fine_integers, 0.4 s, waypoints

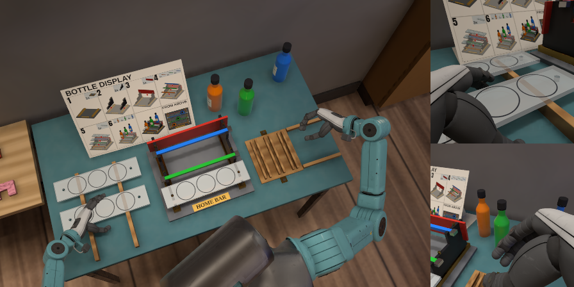R 424 -429 270, 1 64 -77, 100 -1 0, 21, tips 15 29 125, 21 64 125, 5 64 125. L 456 281 28, -6 -64 -77, -98 19 -8, 96, tips 15 -17 125, 24 -129 111, 4 -131 119. Base. Camera 32 51 1493, 35 -15 -93, -37 -93 1
42406,-42875,26988,-18303,-18055,-6688,2061,1514,2869,12471,2114,6424,12536,461,6436,12537,45646,28150,2829,16054,-20132,6717,9600,1516,-1660,12472,2388,-12895,11112,384,-13085,11889,0,0,0

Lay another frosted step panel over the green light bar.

42404,-42873,26987,-18363,-18134,-6610,2013,1532,2869,12476,2162,6434,12478,466,6361,12462,45650,28159,2870,16056,-20128,6721,7821,1573,-3254,12371,2389,-12899,11108,389,-11803,12408,16,-71,-2
